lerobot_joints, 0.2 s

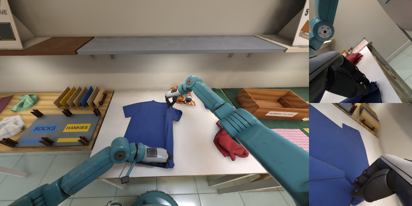R joints 66 13 -43 46 69 -67 -52, 635 -116 830, 0 -1 -100, 41 91 -1, 0, tips 14 38 125, 22 50 126, 5 41 123. L joints 21 26 -53 120 59 -51 -35, 288 -56 822, 0 -41 -91, -4 91 -41, 0, tips 14 -40 125, 23 -51 126, 3 -51 126. Torso joints 284. Base. Head -1 46. Camera 158 -3 1340, 70 -1 -72, -2 -100 0
{"right_j1.pos": 66.2, "right_j2.pos": 12.7, "right_j3.pos": -43.3, "right_j4.pos": 46.0, "right_j5.pos": 69.4, "right_j6.pos": -66.9, "right_j7.pos": -51.9, "right_grip.pos": 0, "right_thumb_x.pos": 14.2, "right_thumb_y.pos": 38.3, "right_thumb_z.pos": 125.1, "right_index_x.pos": 22.2, "right_index_y.pos": 50.4, "right_index_z.pos": 125.7, "right_middle_x.pos": 5.2, "right_middle_y.pos": 41.4, "right_middle_z.pos": 122.5, "left_j1.pos": 20.9, "left_j2.pos": 26.3, "left_j3.pos": -52.8, "left_j4.pos": 119.6, "left_j5.pos": 59.0, "left_j6.pos": -50.9, "left_j7.pos": -34.9, "left_grip.pos": 0, "left_thumb_x.pos": 14.4, "left_thumb_y.pos": -40.0, "left_thumb_z.pos": 124.9, "left_index_x.pos": 22.7, "left_index_y.pos": -51.4, "left_index_z.pos": 126.0, "left_middle_x.pos": 3.2, "left_middle_y.pos": -51.0, "left_middle_z.pos": 126.0, "t1.pos": 284.2, "forward.pos": 0.0, "left.pos": 0.0, "turn_left.pos": 0.0, "pan.pos": -1.0, "tilt.pos": 45.9}

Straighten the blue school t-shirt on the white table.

{"right_j1.pos": 66.0, "right_j2.pos": 10.5, "right_j3.pos": -43.9, "right_j4.pos": 44.3, "right_j5.pos": 68.9, "right_j6.pos": -65.5, "right_j7.pos": -51.8, "right_grip.pos": 0, "right_thumb_x.pos": 18.8, "right_thumb_y.pos": 72.5, "right_thumb_z.pos": 108.7, "right_index_x.pos": 18.0, "right_index_y.pos": 27.0, "right_index_z.pos": 114.1, "right_middle_x.pos": 5.1, "right_middle_y.pos": 37.3, "right_middle_z.pos": 119.6, "left_j1.pos": 20.9, "left_j2.pos": 26.7, "left_j3.pos": -52.7, "left_j4.pos": 120.1, "left_j5.pos": 59.1, "left_j6.pos": -51.1, "left_j7.pos": -34.8, "left_grip.pos": 0, "left_thumb_x.pos": 18.9, "left_thumb_y.pos": -72.4, "left_thumb_z.pos": 108.8, "left_index_x.pos": 17.9, "left_index_y.pos": -27.8, "left_index_z.pos": 114.0, "left_middle_x.pos": 4.9, "left_middle_y.pos": -39.5, "left_middle_z.pos": 119.1, "t1.pos": 284.3, "forward.pos": 0.0, "left.pos": 0.0, "turn_left.pos": 0.0, "pan.pos": -1.0, "tilt.pos": 45.9}
